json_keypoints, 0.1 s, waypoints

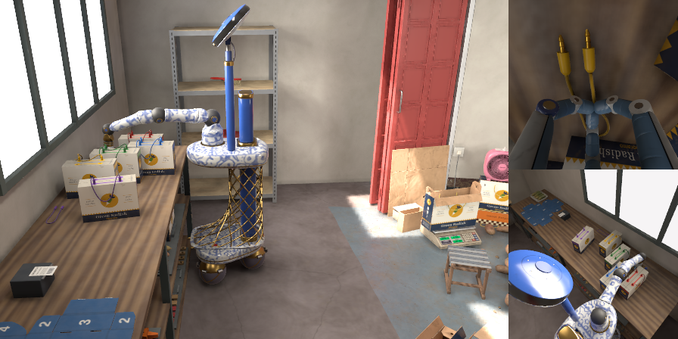R 710 144 14, 6 18 -98, -92 40 2, 0, tips 0 -7 135, 7 6 135, -7 2 134. Base. Camera -55 2855 1039, -5 -93 -36, -100 6 -1
{"arm": {"points": [703.6, 123.2, 131.5, 719.6, 140.2, 13.3, 701.3, 148.2, 13.7], "thumb": [0.0, -6.8, 134.6], "index": [7.1, 5.6, 134.6], "middle": [-6.5, 2.3, 133.7]}, "base": [0.0, 0.0, 0.000]}

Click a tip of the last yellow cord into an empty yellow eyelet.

{"arm": {"points": [695.6, 135.7, 130.9, 711.4, 151.8, 12.6, 693.0, 159.6, 12.9], "thumb": [0.0, -1.8, 131.4], "index": [1.1, 0.5, 130.2], "middle": [-1.6, 0.4, 130.5]}, "base": [0.0, -0.7, 0.000]}
